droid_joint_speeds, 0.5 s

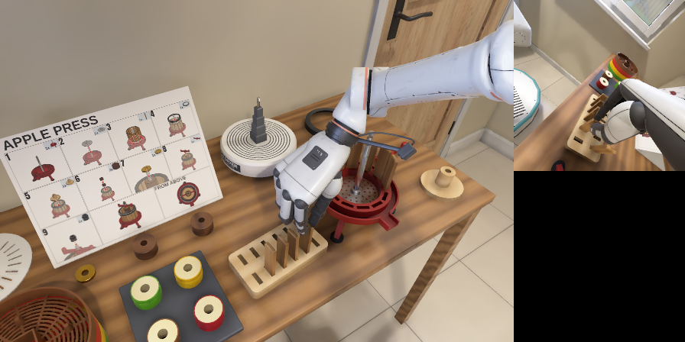R joints -9 29 97 13 85 -151, 539 200 117, 0 1 -100, -46 89 0, 0, tips 22 51 177, 23 78 179, 9 62 106, -14 57 94, -30 55 85. Torso joints 488. Base. Camera 95 372 711, 72 -11 -69, -15 -99 0

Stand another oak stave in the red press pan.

[0.00, -0.04, -0.02, -0.03, 0.06, 0.01, 1.00, 0.004, 0.034, -0.012, 0.005, -0.027, -0.014, 0.000, -0.002, -0.018, 0.000, -0.001, -0.014, 0.003, 0.002, -0.014, 0.000, 0.000, 0.000, 0.000]
